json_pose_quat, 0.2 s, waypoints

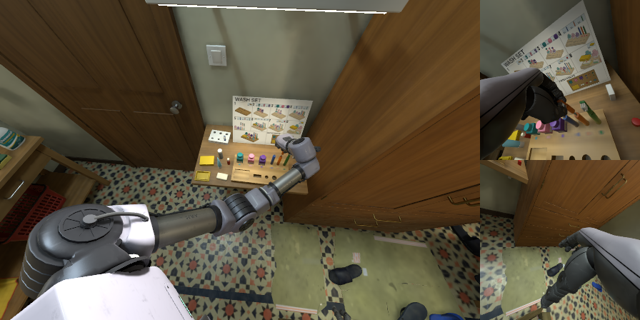R 270 -330 84, 0 0 -100, 100 0 0, 96, tips 15 -12 123, 26 105 124, 5 106 125, -16 106 122, -40 102 103. L 675 205 198, 8 4 -100, -55 -83 -8, 2, tips 15 -39 124, 22 -61 126, 5 -51 124, -12 -43 56, -28 -41 51. Base. Head 45 60. Camera 207 47 856, 35 36 -87, 71 -70 0
{"right": {"position": [0.270, -0.330, 0.084], "rotation": [0.000, -0.707, -0.707, -0.001], "gripper": 0.096, "thumb": [0.015, -0.012, 0.123], "index": [0.026, 0.105, 0.124], "middle": [0.005, 0.106, 0.125], "ring": [-0.016, 0.106, 0.122], "little": [-0.040, 0.102, 0.103]}, "left": {"position": [0.675, 0.205, 0.198], "rotation": [0.033, -0.956, 0.289, -0.033], "gripper": 0.002, "thumb": [0.015, -0.039, 0.124], "index": [0.022, -0.061, 0.126], "middle": [0.005, -0.051, 0.124], "ring": [-0.012, -0.043, 0.056], "little": [-0.028, -0.041, 0.051]}, "base": [0.000, 0.000, 0.000], "head": [0.790, 1.045]}

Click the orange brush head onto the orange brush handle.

{"right": {"rotation": [-0.005, -0.711, -0.703, 0.000]}, "left": {"position": [0.675, 0.205, 0.194], "gripper": 0.000, "thumb": [0.018, -0.057, 0.117], "index": [0.021, -0.045, 0.120], "little": [-0.027, -0.040, 0.051]}, "base": [-0.001, 0.000, 0.000], "head": [0.787, 1.045]}
